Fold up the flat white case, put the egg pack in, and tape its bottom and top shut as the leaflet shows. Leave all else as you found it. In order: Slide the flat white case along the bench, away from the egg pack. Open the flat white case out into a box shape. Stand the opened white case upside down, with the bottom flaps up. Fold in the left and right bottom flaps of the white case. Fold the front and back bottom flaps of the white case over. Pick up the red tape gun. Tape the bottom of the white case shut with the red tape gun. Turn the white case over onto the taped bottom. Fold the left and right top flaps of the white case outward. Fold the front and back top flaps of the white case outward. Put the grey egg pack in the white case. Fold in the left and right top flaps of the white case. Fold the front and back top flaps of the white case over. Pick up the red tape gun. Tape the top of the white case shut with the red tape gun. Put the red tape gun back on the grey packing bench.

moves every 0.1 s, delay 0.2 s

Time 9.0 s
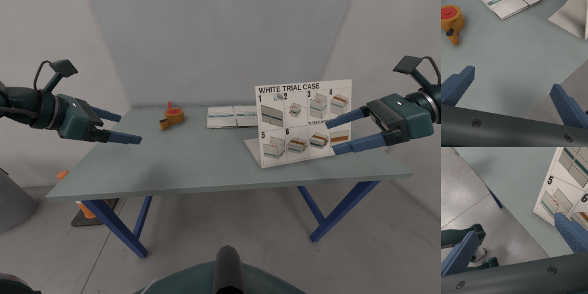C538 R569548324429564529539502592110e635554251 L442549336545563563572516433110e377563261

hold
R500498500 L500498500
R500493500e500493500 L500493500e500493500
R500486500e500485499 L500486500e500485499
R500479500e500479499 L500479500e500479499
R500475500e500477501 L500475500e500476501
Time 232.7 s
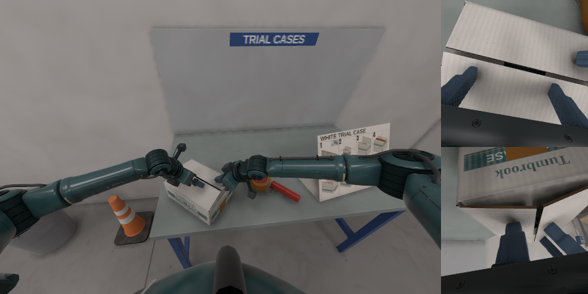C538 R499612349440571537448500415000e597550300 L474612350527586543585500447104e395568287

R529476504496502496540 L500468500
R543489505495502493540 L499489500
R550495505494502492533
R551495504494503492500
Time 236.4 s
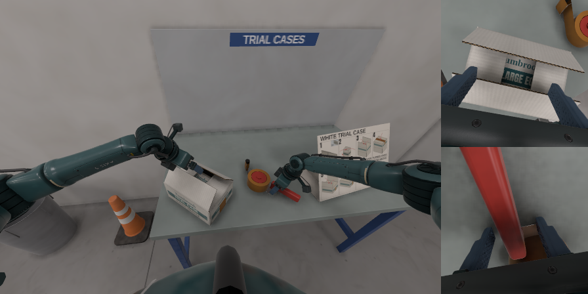C538 R569648361481597517433500426060e606556293 L474598350526586543585500447104e395562290

hold
R501500500
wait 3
R500500500500501500460
R500500500500501500460
R500500500500500500460
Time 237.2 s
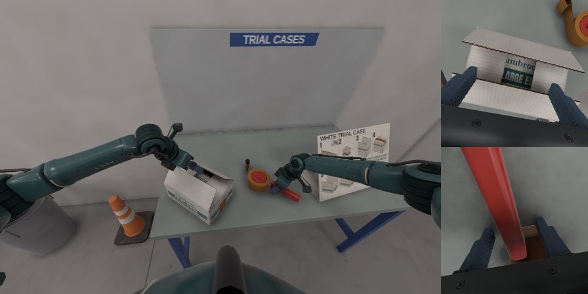C538 R569648361481597517433500426060e607556293 L474598350526586543585500447104e395562290

R500500500500500500460
R500500500500500500461
hold
hold
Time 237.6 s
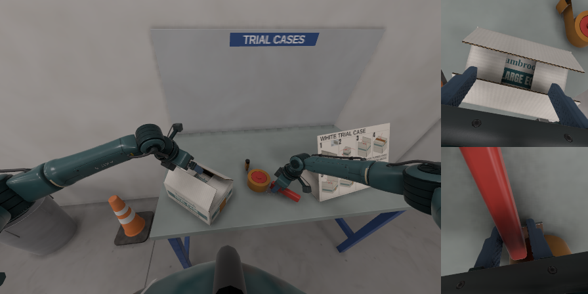C538 R569648361481597517433500426025e607556293 L474598350526586543585500447104e395562290

hold
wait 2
R500477501 L507499495500506503503
R500454501 L514499490501513506500
R498443502e514469495 L517498487501516507500
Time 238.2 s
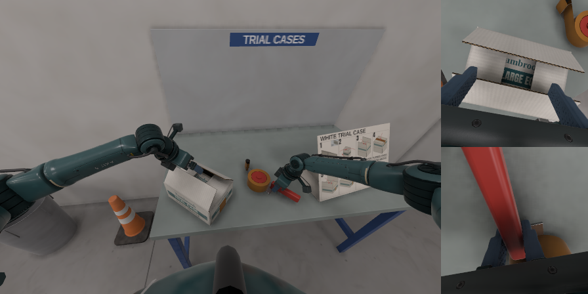C538 R569647360481597517433500426022e608555292 L474598350526587543585501447104e396562290

R497446500499501502500e511473495 L516499486501517507500
R492456499495504503500e502480500 L515499487501516507500e504499506
R485465498491507503500 L515499488501516507500e510495509
R480473496488509503500 L516499487501517507500
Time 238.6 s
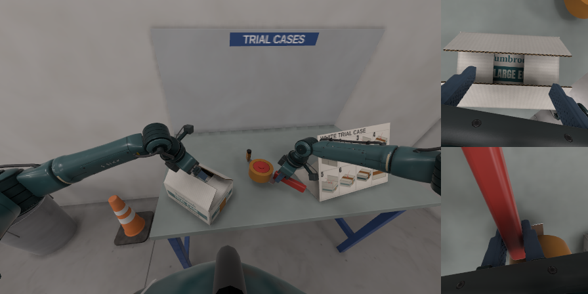C538 R569625361482597515432499427022e612543291 L481597345527589538569510428107e399561294

R479476496487510503500 L516498487501517507500
R479478495487511503500 L516499487501516507500
R478477495487511504500 L516498488501516507500
R478478495487510504500 L515499487500516507500
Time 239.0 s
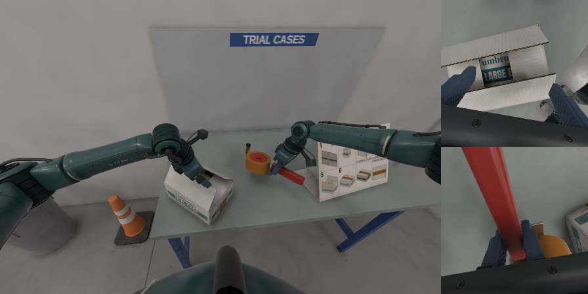C538 R561614359480598500423484439022e605539296 L488597339526591533547518414107e404560298

R479479495486510503500 L515499487501516507500
R478478496486510503500 L515498488501516507500
R478478496487510503500 L515499487501516507500
R478478495487510503500 L515499488501516506500
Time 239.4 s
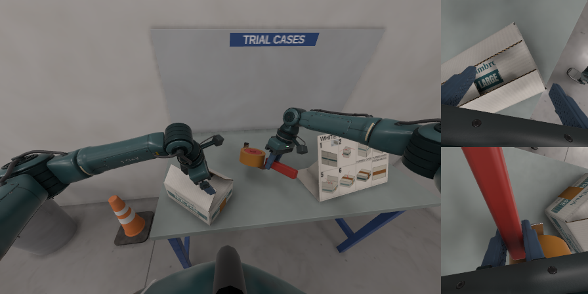C538 R551605356475595482415470457022e597538301 L495597334523593528523523405107e411558303

R479478495487510503500 L515499487501516507500
R479478496487511503500e483496506 L515498488501516507500
R478477496487511503500e481495508 L515498488501516507500
R477476496486511503500 L515499488501516507500
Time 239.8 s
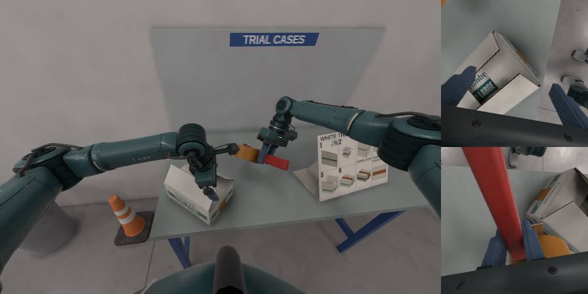C538 R542596354468589467411460478022e589537305 L501596328520595524497526403107e418556307

R477477496487510503500 L515498488501516506500
R478478496487510503500 L515499487501516507500
R479477497487510503500 L515498487501516507500
R479477497487510503500 L515498488501516507500
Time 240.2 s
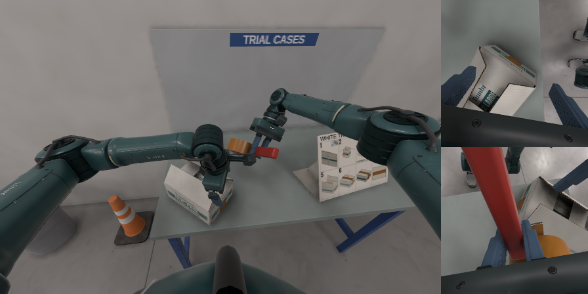C538 R532587352459579455411455501022e580537307 L508596323515596521471525408107e426553310

R478477496487510503500 L515499488501516507500
R478478497487510503500 L514498488501516507500
R478478497486511503500 L515498488501517507500
R478477497486511503500 L515499488501516506500
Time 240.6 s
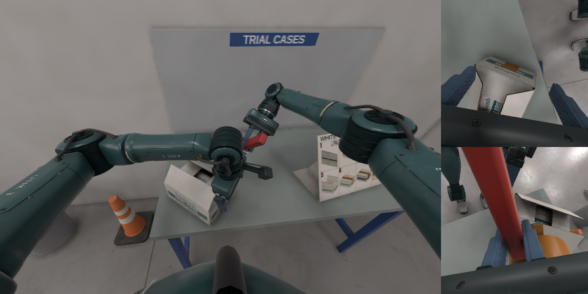C538 R523577351449567446414455525022e573538309 L514595318510597520447522418107e436550313

R478477498487510502500 L515498488501516506500
R478477498487510502500e494505501 L514498489501516507500
R478477498487510503500e499508500 L515498489501516507500
R479478498487510503500e501509500 L515498488501516507500e513497501
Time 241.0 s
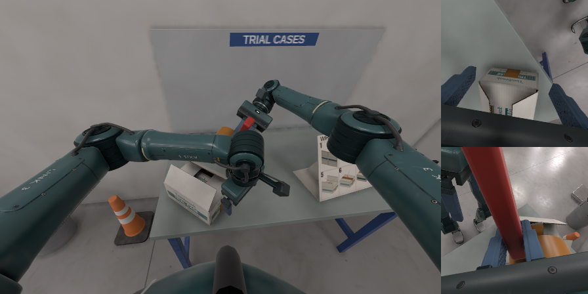C538 R513567350439554442421461547022e569539309 L521594313505598520426517435107e446547314

R478477499486511503500e502508500 L515498488501516507500e522492499
R478476499486511503500e503510499 L515499488501516507500
R479477499487510503500e503510499 L516498488501516507500
R479476499487510503500e504509499 L515498489501516507500
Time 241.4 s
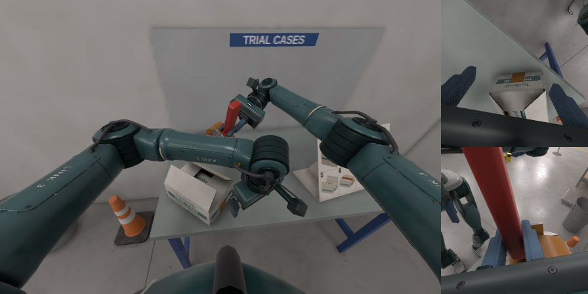C538 R504558349428539443431470567022e569543309 L527594308499598521411509455107e456544314

R479478499487510502500e505509498 L514498490502515506500
R487486499492507502500 L508499494501509504500
R496495500 L503499497
hold
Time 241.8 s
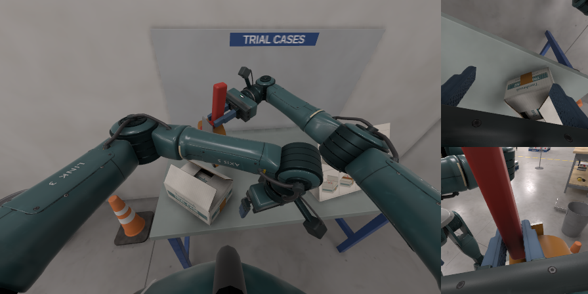C538 R495548348419526448443483580022e570546309 L533593304495597523403500476107e465541312

L500500500
B501500501
B507500509
B516501524
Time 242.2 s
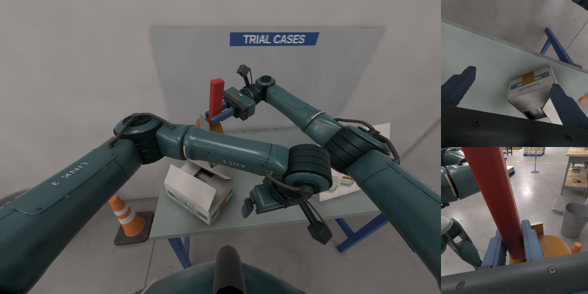C538 R495548348418525449444483581022e571546309 L534593303494597523403499477107e465541312

B527502540
B537503554
B543503563
B545504568
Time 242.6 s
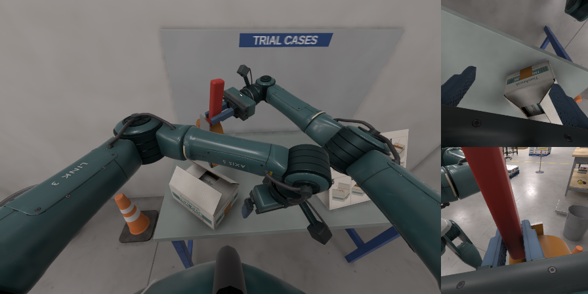C538 R495548348418525449444483581022e568546313 L533593303494597523403500477107e463541314

B545504567
B542504563
B535503553
B526502540
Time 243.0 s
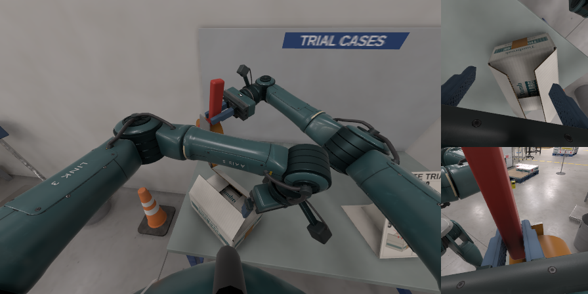C538 R494548348418525448444483581022e568546312 L533593303494597523403500477107e463541313

B515501523
hold
hold
hold
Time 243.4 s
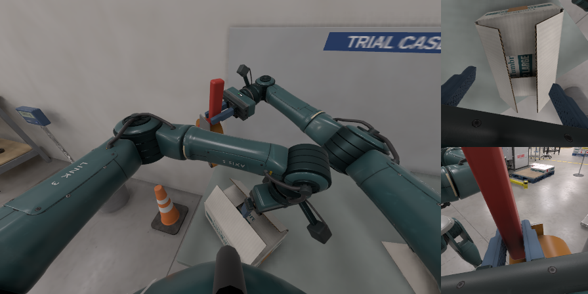C539 R494548348418525448444483581022e571546308 L534593303494597523403500477107e465541312

hold
hold
hold
hold
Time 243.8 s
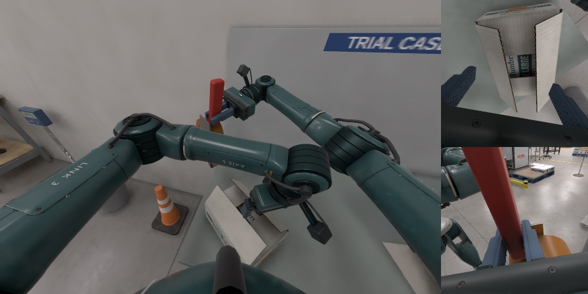C538 R495548348418525449444483581022e571546309 L533593303494597523403500477107e465541312

R499521498
R499543497
R499553496
R499546496
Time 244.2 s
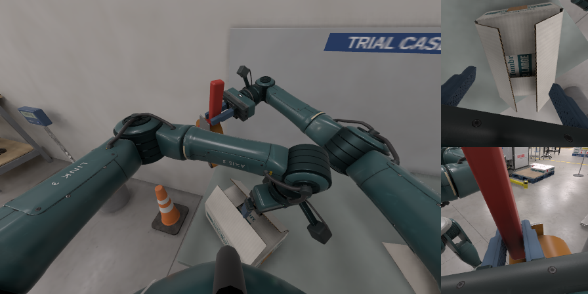C538 R494554348418526449444483581022e571552308 L534593303494597523403500477107e465541312

R499529496
hold
R500499500
hold
